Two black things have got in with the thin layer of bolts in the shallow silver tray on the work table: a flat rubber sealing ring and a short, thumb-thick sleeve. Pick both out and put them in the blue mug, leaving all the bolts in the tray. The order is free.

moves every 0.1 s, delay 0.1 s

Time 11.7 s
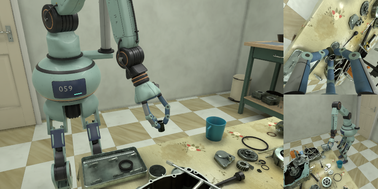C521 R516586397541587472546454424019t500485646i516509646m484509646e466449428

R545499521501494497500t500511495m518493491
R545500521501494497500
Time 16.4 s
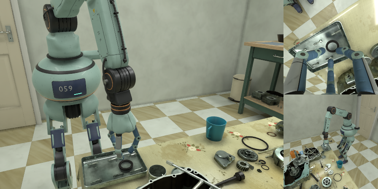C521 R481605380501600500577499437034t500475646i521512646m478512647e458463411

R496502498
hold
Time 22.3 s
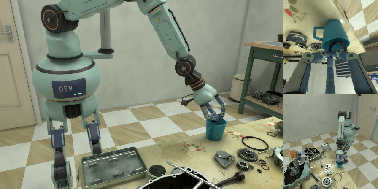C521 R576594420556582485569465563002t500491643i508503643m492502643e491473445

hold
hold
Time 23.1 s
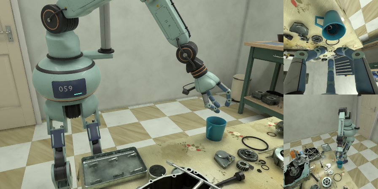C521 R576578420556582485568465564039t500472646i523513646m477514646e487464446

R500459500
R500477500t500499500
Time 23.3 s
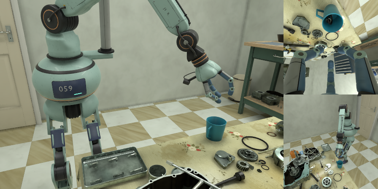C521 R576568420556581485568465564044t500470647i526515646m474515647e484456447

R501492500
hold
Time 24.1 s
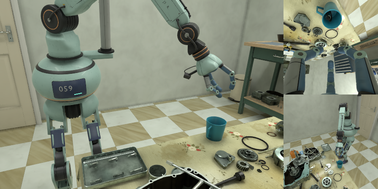C521 R576564420556582485568465564045t500469647i526515646m474515647e482452448

hold
hold
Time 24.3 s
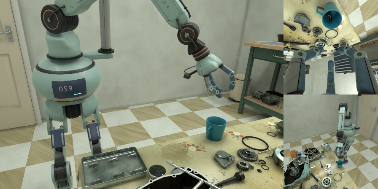C521 R576564420556582485568465564045t500469647i526515646m474515647e482452448

done
